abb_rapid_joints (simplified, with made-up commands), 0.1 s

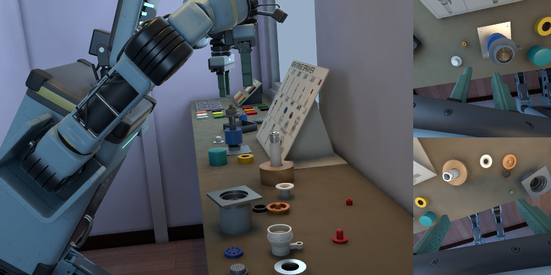R joints 164 14 -91 70 -56 110 -118, 495 -61 285, 0 0 -100, 0 -100 0, 110. L joints 31 127 20 106 129 -93 9, 412 405 192, -1 1 -100, -27 -96 0, 32. Torso joints 280. Base. Camera 506 -1189 412, -10 97 -22, 99 8 -10
T_ROB_R: MoveAbsJ [164.1,13.5,-91.0,70.2,-55.7,109.5,-117.6], v10, fine, tool0;
T_ROB_R: g_MoveTo 110.0;
T_ROB_L: MoveAbsJ [30.8,126.7,20.4,106.2,129.2,-92.9,9.2], v10, fine, tool0;
T_ROB_L: g_MoveTo 32.4;
Set_torso [279.9];
Set_base [0.0,0.0,0.0];

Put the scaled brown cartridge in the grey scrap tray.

T_ROB_R: MoveAbsJ [164.2,13.4,-90.9,70.1,-55.6,109.6,-117.6], v10, fine, tool0;
T_ROB_L: MoveAbsJ [25.4,129.6,24.3,107.8,130.7,-88.3,11.7], v300, fine, tool0;
Set_torso [279.0];
